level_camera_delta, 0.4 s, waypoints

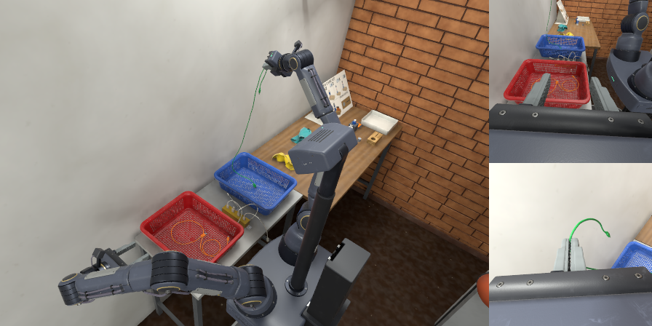R 127 600 1302, -48 47 74, 78 62 11, 2. L -303 984 643, 60 26 76, 78 3 -63, 60. Base. Camera 2157, 4 66 75, 100 -6 0

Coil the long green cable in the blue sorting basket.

R472564501447535534498 L500500500 B500500500
